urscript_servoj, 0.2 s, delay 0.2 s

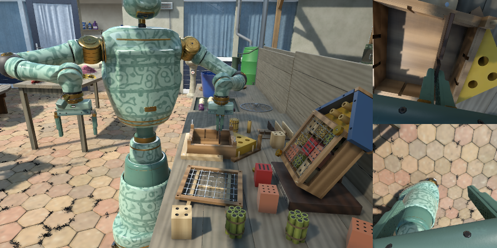R joints 62 75 -68 128 111 -105 97, 346 -330 164, 0 0 -100, -20 -98 0, 110. L joints 37 54 -46 122 104 -123 68, 365 267 106, -1 -1 -100, 47 88 -1, 5. Torso joints 382. Base. Camera 1301 -296 514, -87 37 -34, 39 92 1
servoj([1.0868, 1.3161, -1.1936, 2.2369, 1.9329, -1.8408, 1.6877]) # right
rq_move(0) # right
servoj([0.6438, 0.9434, -0.8033, 2.1347, 1.8068, -2.1469, 1.1821]) # left
rq_move(244) # left
set_torso([0.382])
set_base([0.000, 0.000, 0.0000])

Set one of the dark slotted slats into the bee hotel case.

servoj([0.6332, 0.9382, -0.8145, 2.1393, 1.7814, -2.1467, 1.1906]) # left
rq_move(255) # left
set_base([0.000, 0.000, -0.0005])
